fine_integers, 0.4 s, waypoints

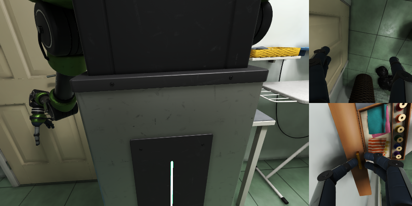R 668 -166 1058, 29 0 -96, -95 12 -29, 13, tips 0 -14 142, 12 16 144, -12 16 144. L 448 677 703, 11 10 -99, -99 -3 -12, 126, tips 0 75 145, 12 -74 147, -12 -74 147. Base. Camera -350 34 1200, 92 -5 -39, -7 -100 -4
66777,-16577,105798,-19251,21775,-2778,1281,0,-1416,14159,1152,1578,14407,-1151,1571,14401,44754,67690,70262,-21535,20697,-137,12610,0,7518,14543,1151,-7409,14653,-1152,-7409,14653,0,0,0

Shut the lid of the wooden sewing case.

64461,-16624,105080,-18905,21180,-3489,0,0,-600,14065,1151,819,14305,-1151,912,14298,44751,67684,70273,-21537,20699,-139,12610,0,7519,14542,1152,-7410,14652,-1152,-7410,14652,9,16,3
